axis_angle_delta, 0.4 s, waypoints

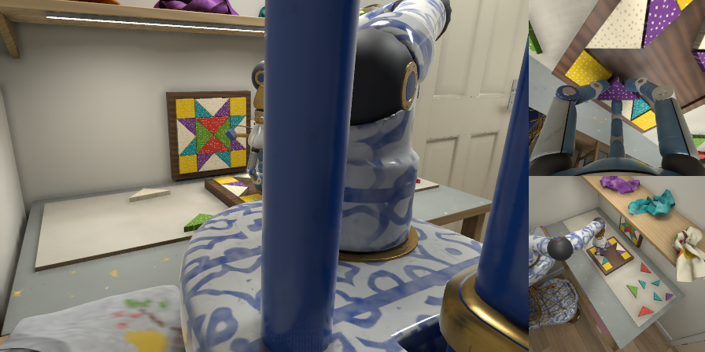R 493 -125 67, 0 0 -100, 29 -96 0, 28, tips 0 -22 147, 19 11 147, -20 11 147. Base. Camera -238 275 339, 84 -45 -29, -47 -88 2

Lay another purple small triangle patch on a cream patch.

position: -0.1 0.0 -0.2; rotation: -0.37 0.53 -0.76 0.4; gripper: 1.4; thumb: 0.0 0.3 -0.1; index: -0.5 -0.3 -0.2; middle: 0.5 -0.3 -0.2
base: 0.0 0.0 0.0
